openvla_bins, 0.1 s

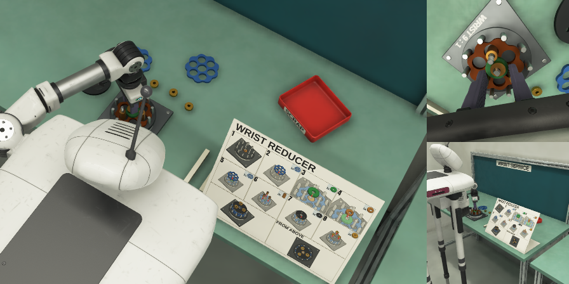R -232 -107 1976, -8 48 88, -49 -78 38, 34. Base. Camera 1791, 7 -47 -88

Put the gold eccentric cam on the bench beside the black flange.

128 130 132 128 128 128 79 128 128 128
